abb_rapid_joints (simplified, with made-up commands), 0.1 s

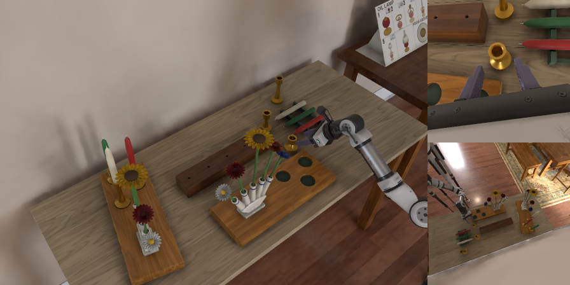R joints -94 42 73 115 146 76 -16, 734 310 83, 68 20 -71, 28 -96 0, 54. Torso joints 628. Base. Camera 56 1245 1202, 56 -42 -72, -60 -80 -1
MoveAbsJ [-93.9,41.9,73.3,114.8,146.1,76.2,-16.4], v10, fine, tool0;
g_MoveTo 53.9;
Set_torso [627.8];
Set_base [0.0,0.0,0.0];

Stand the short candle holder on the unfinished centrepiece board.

MoveAbsJ [-93.4,41.8,73.3,113.7,146.4,75.3,-16.2], v50, fine, tool0;
Set_base [0.0,0.2,0.0];
